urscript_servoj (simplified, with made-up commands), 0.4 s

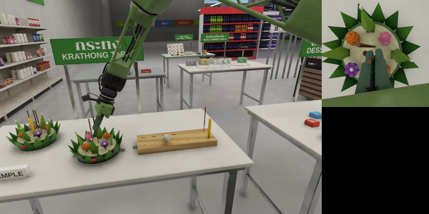R joints -8 60 85 -129 -29 80, 1024 222 102, 21 41 -89, 89 -45 0, 3. Torso joints 816. Base. Camera 327 597 490, 60 -71 -36, -77 -63 -3
servoj([-0.1340, 1.0397, 1.4856, -2.2467, -0.5050, 1.3978])
rq_move(247)
set_torso([0.816])
set_base([0.000, 0.000, 0.0000])

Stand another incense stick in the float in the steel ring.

servoj([-0.1341, 1.0417, 1.4869, -2.2420, -0.5022, 1.3923])
rq_move(210)
